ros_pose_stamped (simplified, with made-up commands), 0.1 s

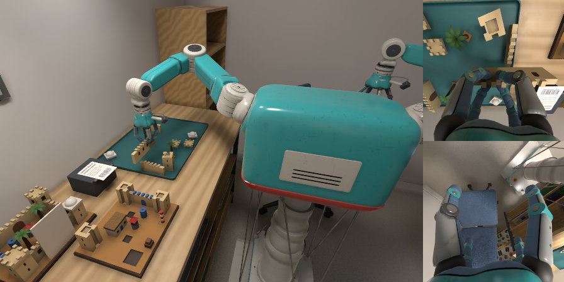R 345 -240 260, 0 0 -100, 0 100 0, 126, tips 0 -73 123, 72 0 123, 0 72 123, -72 0 123. L 18 607 133, 0 0 -100, -73 -68 0, 15, tips 0 14 123, 14 0 123, 0 -15 123, -15 0 123. Base. Camera -661 158 632, 81 22 -54, 27 -96 1
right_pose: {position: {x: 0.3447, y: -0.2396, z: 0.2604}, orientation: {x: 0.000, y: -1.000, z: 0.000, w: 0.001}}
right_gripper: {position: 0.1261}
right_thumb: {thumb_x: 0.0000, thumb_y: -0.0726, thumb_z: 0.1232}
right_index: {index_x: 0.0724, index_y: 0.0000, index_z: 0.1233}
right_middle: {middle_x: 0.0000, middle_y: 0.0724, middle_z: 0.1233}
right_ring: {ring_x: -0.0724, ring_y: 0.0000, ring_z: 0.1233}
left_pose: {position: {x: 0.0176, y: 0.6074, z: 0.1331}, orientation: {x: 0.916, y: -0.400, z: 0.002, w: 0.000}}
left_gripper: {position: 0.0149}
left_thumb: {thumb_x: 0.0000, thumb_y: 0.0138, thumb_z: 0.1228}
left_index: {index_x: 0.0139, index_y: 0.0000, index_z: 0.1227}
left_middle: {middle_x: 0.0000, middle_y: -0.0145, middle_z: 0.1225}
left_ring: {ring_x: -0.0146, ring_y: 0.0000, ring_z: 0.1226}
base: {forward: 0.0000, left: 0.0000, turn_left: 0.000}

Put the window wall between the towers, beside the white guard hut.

right_pose: {position: {x: 0.3448, y: -0.2396, z: 0.2603}, orientation: {x: 0.000, y: -1.000, z: 0.000, w: 0.000}}
left_pose: {position: {x: -0.0458, y: 0.6038, z: 0.1419}, orientation: {x: 0.918, y: -0.396, z: -0.003, w: 0.003}}
left_gripper: {position: 0.0003}
left_thumb: {thumb_x: 0.0000, thumb_y: 0.0035, thumb_z: 0.1172}
left_index: {index_x: -0.0012, index_y: 0.0000, index_z: 0.1141}
left_middle: {middle_x: 0.0000, middle_y: 0.0004, middle_z: 0.1141}
left_ring: {ring_x: 0.0004, ring_y: 0.0000, ring_z: 0.1141}
base: {forward: -0.0001, left: 0.0000, turn_left: 0.000}
